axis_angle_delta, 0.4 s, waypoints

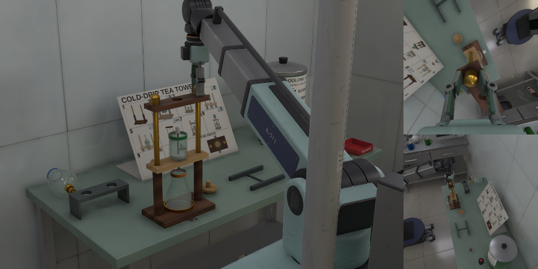R 707 -202 378, 0 0 -100, -90 43 0, 38. Base. Camera -512 799 791, 72 -60 -33, -64 -77 0

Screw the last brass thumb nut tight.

position: 0.0 0.0 0.0; rotation: 0.01 0.00 1.00 65.2
